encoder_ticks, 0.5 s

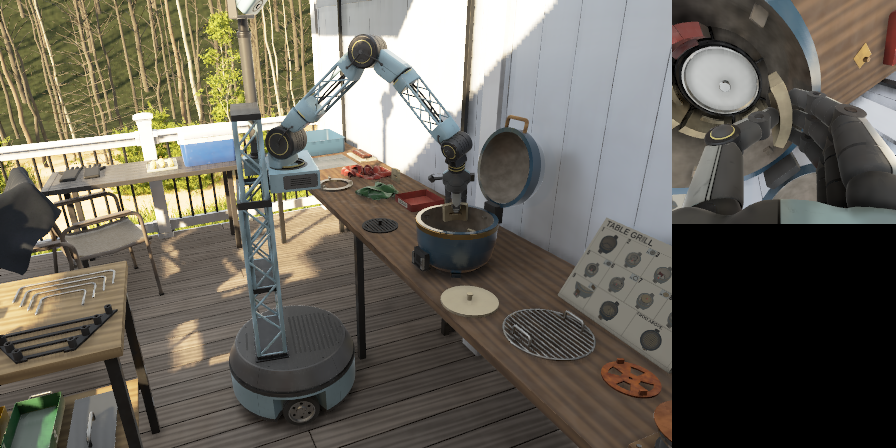R joints 35 42 -4 97 33 50 -129, 666 -345 220, 19 33 -93, 35 86 38, 11, tips 0 -18 175, 30 13 177, 0 17 178, -30 13 177. Torso joints 614. Base. Camera -114 -1984 894, 17 91 -38, 98 -20 -5
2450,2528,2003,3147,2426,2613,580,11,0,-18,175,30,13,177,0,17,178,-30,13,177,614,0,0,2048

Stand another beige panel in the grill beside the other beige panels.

2451,2533,2005,3149,2426,2605,576,0,0,-6,170,30,9,175,0,7,175,-30,8,175,614,0,0,2048
